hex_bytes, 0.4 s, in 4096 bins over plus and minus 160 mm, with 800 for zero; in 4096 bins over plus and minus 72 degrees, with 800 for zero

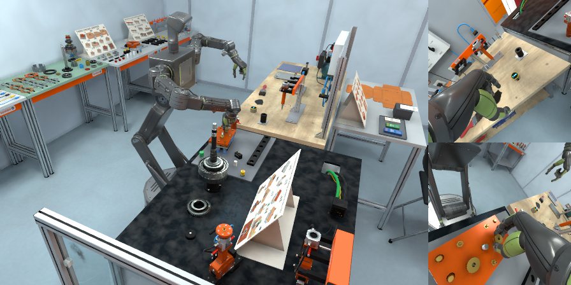R 93 884 1528, -1 100 -1, -11 1 99, 16, tips 13 31 124, 24 60 125, 6 63 125, -10 43 56, -22 42 51. L 200 768 2071, 0 100 0, -84 0 54, 34, tips 15 -13 124, 15 -80 125, 6 -43 74, -10 -40 66, -21 -39 60. Base. Camera 1834, 2 54 84, 100 -3 0

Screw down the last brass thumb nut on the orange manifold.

7F88008007F380097FFF28117FC8088008008007FC7F47FF800800800800800800800800800800800800A5D800800800800800800800800800800800800800800800800800800
